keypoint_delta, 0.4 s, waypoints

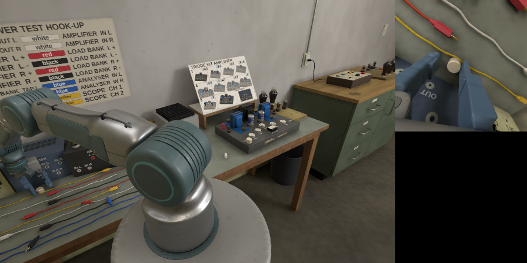R -737 593 618, 0 100 1, -69 1 -73, 43. Base. Camera 589, -3 49 87, 100 7 0

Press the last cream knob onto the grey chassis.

R501500502496501494502500501 B500500500
